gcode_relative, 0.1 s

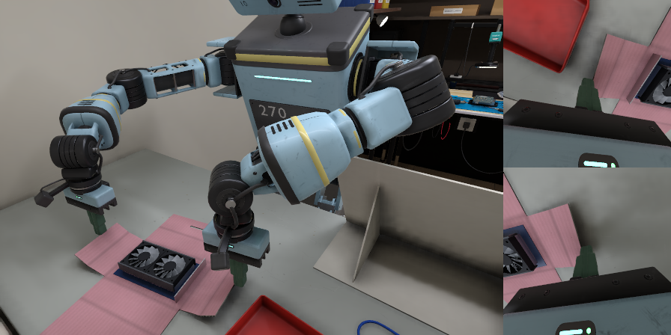R 613 -253 43, 2 -3 -100, 13 -99 3, 0. L 560 126 42, -1 2 -100, 13 -99 -2, 0. Base. Camera 867 368 497, -73 -49 -48, -54 84 -4

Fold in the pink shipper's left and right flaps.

T1 G91 G1 X-0.9 Y3.9 Z0.2
T2 G91 G1 X0.0 Y-2.8 Z0.6 A0.0 B0.0 C0.0 S0.3
